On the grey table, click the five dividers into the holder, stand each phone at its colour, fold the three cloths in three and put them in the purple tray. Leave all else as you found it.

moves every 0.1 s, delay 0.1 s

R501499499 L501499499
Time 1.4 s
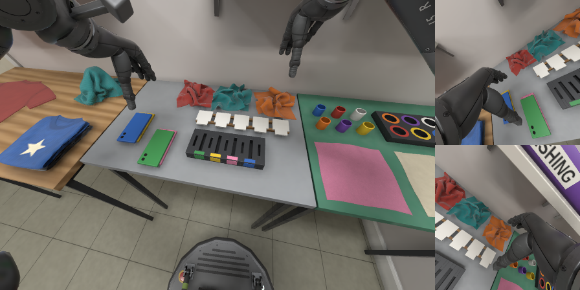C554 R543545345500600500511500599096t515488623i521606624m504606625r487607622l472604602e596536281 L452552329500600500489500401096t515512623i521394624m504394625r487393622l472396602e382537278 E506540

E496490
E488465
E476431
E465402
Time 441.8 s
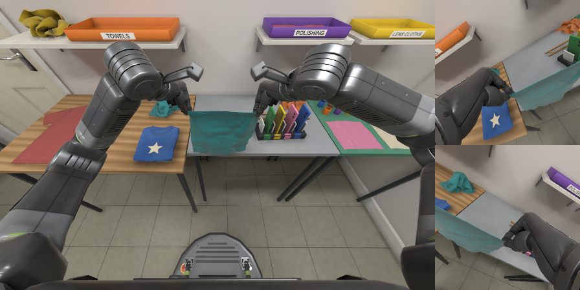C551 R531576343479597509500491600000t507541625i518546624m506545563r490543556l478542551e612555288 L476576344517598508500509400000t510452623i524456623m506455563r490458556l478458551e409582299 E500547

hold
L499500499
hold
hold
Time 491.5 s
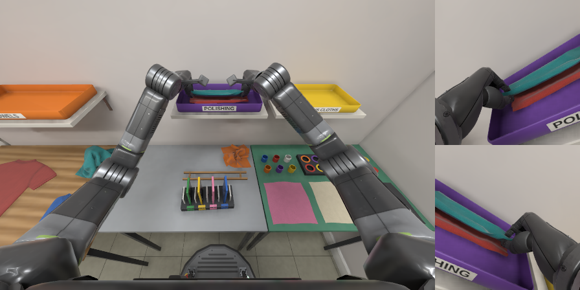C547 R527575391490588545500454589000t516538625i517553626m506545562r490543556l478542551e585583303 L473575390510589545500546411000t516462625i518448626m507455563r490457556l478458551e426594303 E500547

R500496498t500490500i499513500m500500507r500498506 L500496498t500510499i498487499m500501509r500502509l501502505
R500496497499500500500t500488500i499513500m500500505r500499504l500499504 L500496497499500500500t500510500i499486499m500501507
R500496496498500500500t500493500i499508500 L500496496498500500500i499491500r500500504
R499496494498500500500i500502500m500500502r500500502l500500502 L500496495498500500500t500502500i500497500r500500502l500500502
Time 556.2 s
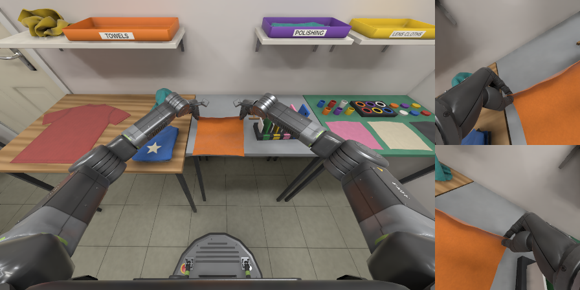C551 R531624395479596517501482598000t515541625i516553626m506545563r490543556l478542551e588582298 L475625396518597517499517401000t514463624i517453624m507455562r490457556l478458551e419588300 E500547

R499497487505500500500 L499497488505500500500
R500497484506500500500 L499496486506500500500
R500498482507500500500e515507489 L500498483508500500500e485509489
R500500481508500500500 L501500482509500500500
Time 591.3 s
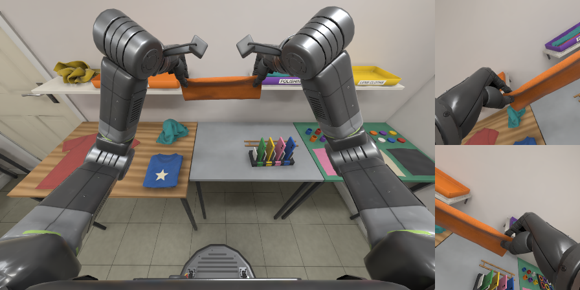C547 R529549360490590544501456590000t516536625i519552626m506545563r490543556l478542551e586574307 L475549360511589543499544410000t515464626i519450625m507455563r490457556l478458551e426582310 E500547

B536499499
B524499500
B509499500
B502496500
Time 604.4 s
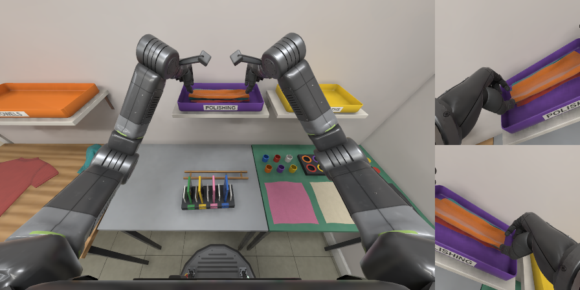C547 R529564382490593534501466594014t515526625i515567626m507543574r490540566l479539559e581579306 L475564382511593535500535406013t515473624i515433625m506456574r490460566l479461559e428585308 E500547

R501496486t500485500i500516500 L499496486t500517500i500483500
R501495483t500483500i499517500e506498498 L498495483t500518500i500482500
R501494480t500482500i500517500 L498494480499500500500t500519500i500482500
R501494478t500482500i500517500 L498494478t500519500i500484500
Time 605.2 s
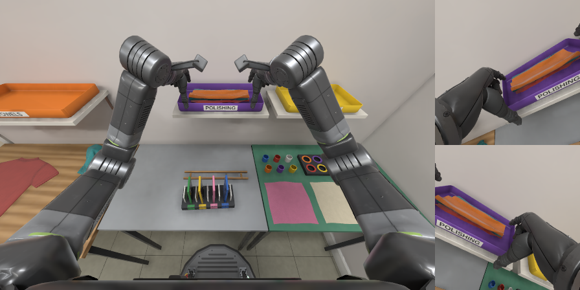C547 R530562367490593535501464593070t515489623i515604624m507544574r490540566l479539559e586581304 L474562368511593535500536407070t515511623i515396624m506456574r490460566l479461559e426588306 E500547

R503503478502500500500 L497503477502500500500i500499500
R503503477 L497503477
R503502477502500500500 L497503477502501500500
R502502478 L497502478
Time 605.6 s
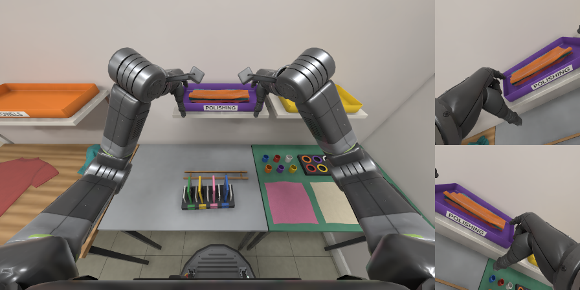C547 R531564358490592538501462592072t515488623i515605624m507544574r490540566l479539559e589584301 L473564358511592538500538407072t515512623i516394624m506456574r490460566l479461559e422591304 E500547

R502503479501500500500 L497503480501500500500
R502502481501500500500 L498502482501500500500
R502502485501500500500 L498501485501500500500
R501501489 L498501488
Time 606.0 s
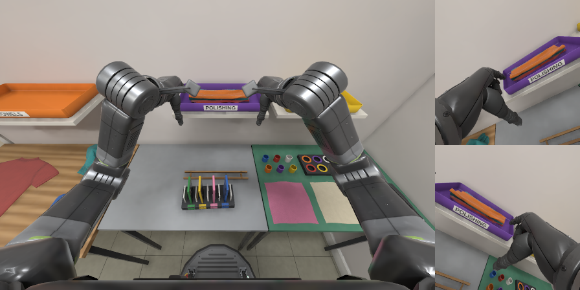C547 R532565350490591540501459591072t515488623i515605624m507544574r490540566l479539559e592587298 L471565350511591540499540409072t515512623i516394624m506456574r490460566l479461559e420595301 E500547

R500500493 L499500493
R500499497
hold
hold
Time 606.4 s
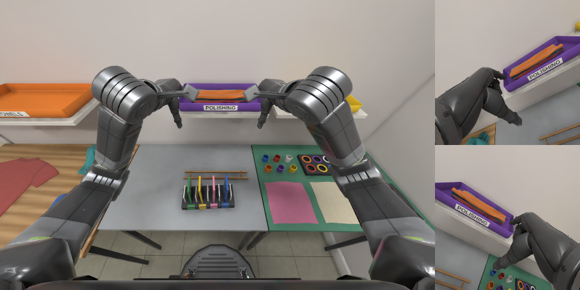C547 R532566348490591540501460591072t515488623i515605624m507544574r490540566l479539559e592587298 L471566349511591540499540409072t515512623i516394624m506456574r490460566l479461559e420595301 E500547

hold
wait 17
R500499499501500500500
hold
hold
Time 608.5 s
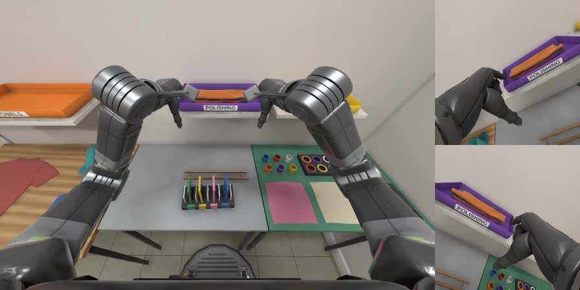C547 R532566348490591541501459591072t515488623i515605624m507544574r490540566l479539559e593587298 L471566349511591540499540408072t515512623i516394624m506456574r490460566l479461559e420595301 E500547

hold
hold
hold
hold
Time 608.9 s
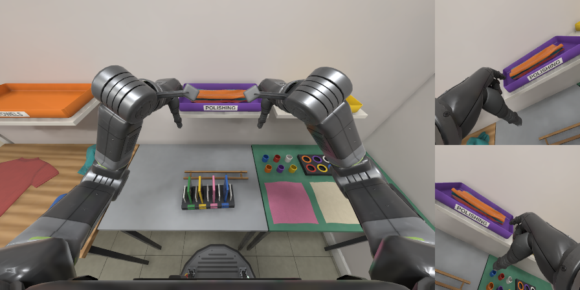C547 R532566348490591541501459591072t515488623i515605624m507544574r490540566l479539559e593587298 L471566349511591540499540408072t515512623i516394624m506456574r490460566l479461559e420595301 E500547

hold
hold
hold
hold
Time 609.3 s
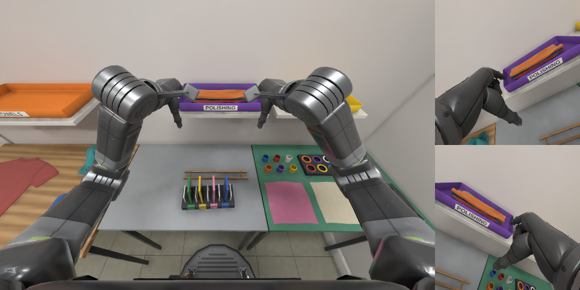C547 R532566348490591541501459591072t515488623i515605624m507544574r490540566l479539559e593587298 L471566349511591540499540408072t515512623i516394624m506456574r490460566l479461559e420595301 E500547

done
